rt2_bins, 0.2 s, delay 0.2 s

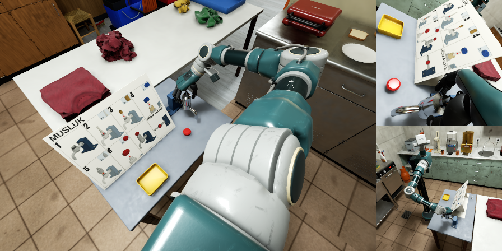R 380 -500 143, -2 -1 -100, 63 78 -2, 49, tips 15 15 124, 24 78 125, 6 79 125, -10 40 65, -22 40 58. Base. Head -57 57. Camera 90 -65 728, 29 -45 -84, -84 -54 0

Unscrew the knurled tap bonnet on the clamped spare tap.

0 127 128 129 128 127 66 124 128 128 128 128 128 128 128 128 128 128 128 128 128 127 129 128 128 128 128 128
